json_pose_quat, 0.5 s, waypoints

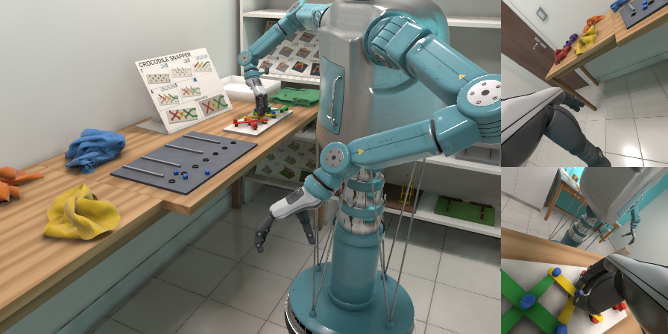R 253 -526 45, 0 0 -100, -19 98 0, 12, tips 15 33 124, 25 61 126, 6 61 125. L 348 400 27, 0 0 -100, -100 0 0, 96, tips 15 12 123, 21 -106 124, 4 -106 125. Base. Camera 540 1181 569, -13 -90 -41, -99 14 0
{"right": {"position": [0.253, -0.526, 0.045], "rotation": [0.001, -0.094, 0.996, 0.002], "gripper": 0.012, "thumb": [0.015, 0.033, 0.124], "index": [0.025, 0.061, 0.126], "middle": [0.006, 0.061, 0.125]}, "left": {"position": [0.348, 0.400, 0.027], "rotation": [0.000, 0.707, -0.707, 0.000], "gripper": 0.096, "thumb": [0.015, 0.012, 0.123], "index": [0.021, -0.106, 0.124], "middle": [0.004, -0.106, 0.125]}, "base": [0.000, 0.000, 0.000]}

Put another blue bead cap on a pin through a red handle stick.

{"right": {"position": [0.253, -0.526, 0.062], "rotation": [0.001, -0.101, 0.995, 0.002], "gripper": 0.021, "thumb": [0.015, 0.029, 0.124], "index": [0.024, 0.065, 0.125], "middle": [0.006, 0.065, 0.125]}}
